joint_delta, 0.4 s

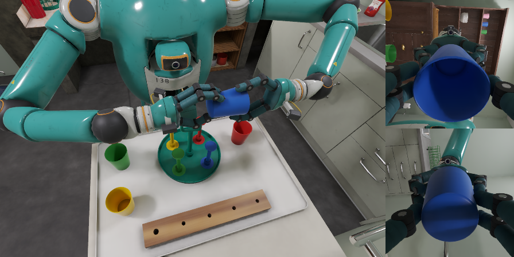R joints 55 52 -40 116 134 -30 -60, 405 38 308, -1 100 0, 1 0 100, 49, tips 0 -34 145, 12 32 146, -12 32 146. L joints 77 85 -79 115 19 45 -118, 405 98 306, 0 -100 0, 0 0 100, 67, tips 0 45 146, 12 -39 147, -12 -39 147. Torso joints 471. Base. Camera 683 -112 628, -57 20 -80, 28 96 4

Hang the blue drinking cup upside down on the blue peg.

R549561465512483487556485t500511498i500493498m500493499 L486544498476477564518522t500509500i500487500m500488500 B500500500
